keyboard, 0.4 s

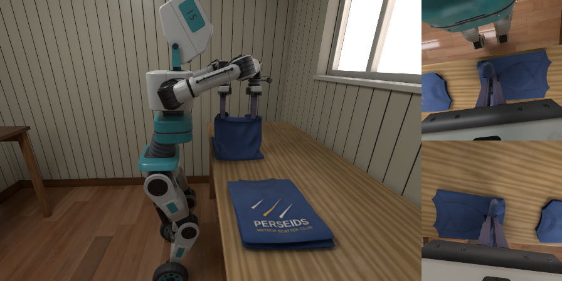R 238 279 1138, 1 100 -8, 5 -8 -100, 8. L 67 278 1130, 1 100 -8, -5 8 100, 7. Base. Camera 507, 0 35 94, 100 0 0

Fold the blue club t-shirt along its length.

R> a1 f11 w11 k1 x1 L> f12 w12 k1 x1
